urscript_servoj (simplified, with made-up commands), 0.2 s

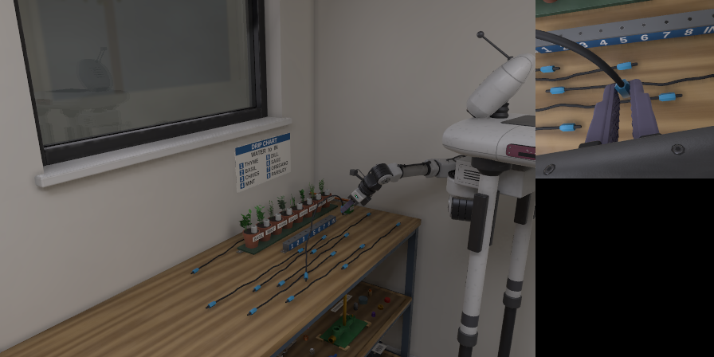R joints 65 94 -83 136 62 -67 59, 711 67 1013, 63 21 -74, 33 -94 1, 13. Torso joints 654. Base. Camera -434 1386 1660, 75 -60 -28, -63 -77 -3
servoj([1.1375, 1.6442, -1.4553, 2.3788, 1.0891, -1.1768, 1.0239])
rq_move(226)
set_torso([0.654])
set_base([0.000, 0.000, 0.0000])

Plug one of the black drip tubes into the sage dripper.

servoj([1.0860, 1.6221, -1.4833, 2.4341, 0.8872, -1.2603, 1.2367])
rq_move(255)
set_base([0.000, 0.000, 0.0003])
